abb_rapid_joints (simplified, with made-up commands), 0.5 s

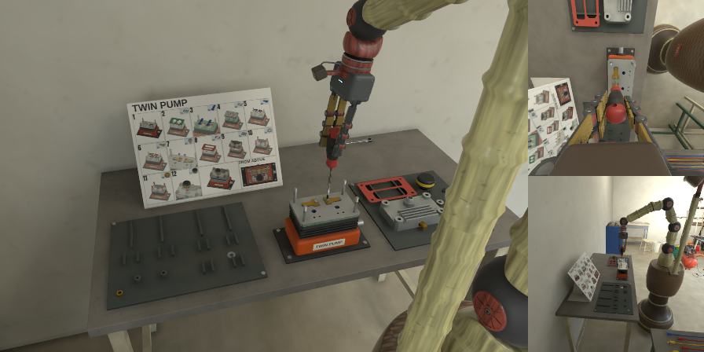R joints -10 -2 23 99 11 61 85, 508 132 1085, -2 16 -99, -98 -18 0, 33. Torso joints 175. Base. Camera -275 417 1582, 80 -12 -59, -15 -99 0
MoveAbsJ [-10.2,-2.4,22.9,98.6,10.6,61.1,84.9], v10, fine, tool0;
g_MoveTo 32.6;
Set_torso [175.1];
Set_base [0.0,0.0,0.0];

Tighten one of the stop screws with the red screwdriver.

MoveAbsJ [-15.6,-2.6,22.5,98.6,-0.3,60.5,95.6], v50, fine, tool0;
g_MoveTo 29.2;
Set_base [0.1,-0.1,0.0];
